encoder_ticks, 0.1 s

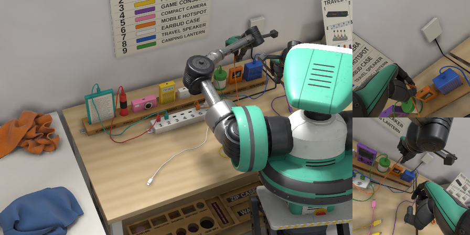R joints 100 32 -80 114 57 -93 79, 502 -22 176, 0 0 -100, 100 -1 0, 10, tips 18 29 106, 17 65 108, 6 44 74, -10 40 66, -21 39 59. L joints 109 22 -99 76 56 -73 76, 688 82 155, 12 5 -99, -95 -27 -13, 0, tips 14 -36 124, 16 -55 126, 6 -44 67, -10 -41 60, -22 -40 55. Torso joints 199. Base. Camera -926 533 1324, 73 -9 -67, -12 -99 1
3183,2414,1141,3347,2694,985,2945,10,18,29,106,17,65,108,6,44,74,-10,40,66,-21,39,59,3287,2298,923,2912,2683,1212,2918,0,14,-36,124,16,-55,126,6,-44,67,-10,-41,60,-22,-40,55,199,0,0,2048

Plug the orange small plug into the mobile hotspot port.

3183,2414,1141,3347,2694,985,2945,10,18,29,106,17,65,107,6,44,74,-10,40,66,-21,40,59,3281,2293,923,2907,2676,1203,2950,0,15,-42,123,17,-49,124,6,-44,68,-10,-41,60,-21,-41,54,199,0,0,2048
